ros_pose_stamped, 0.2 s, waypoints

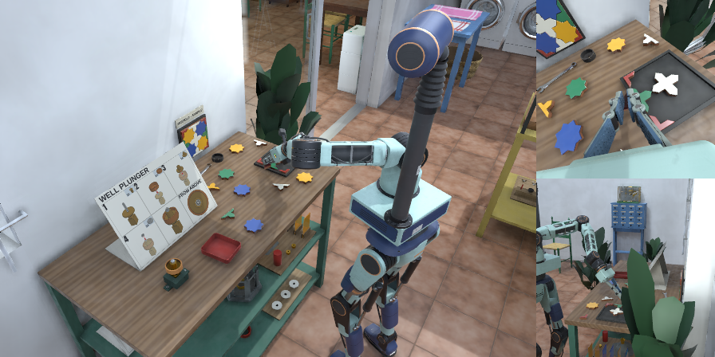R 608 141 75, 72 1 -69, 0 -100 -1, 9. Base. Camera -627 1073 1153, 64 -48 -61, -60 -80 0
pose: {position: {x: 0.6076, y: 0.1407, z: 0.0751}, orientation: {x: -0.919, y: 0.000, z: -0.393, w: 0.005}}
gripper: {position: 0.0092}
base: {forward: 0.0000, left: 0.0000, turn_left: 0.000}

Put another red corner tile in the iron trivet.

pose: {position: {x: 0.6071, y: 0.0407, z: 0.0751}, orientation: {x: -0.914, y: -0.085, z: -0.394, w: 0.044}}
gripper: {position: 0.0004}
base: {forward: 0.0002, left: 0.0006, turn_left: 0.000}
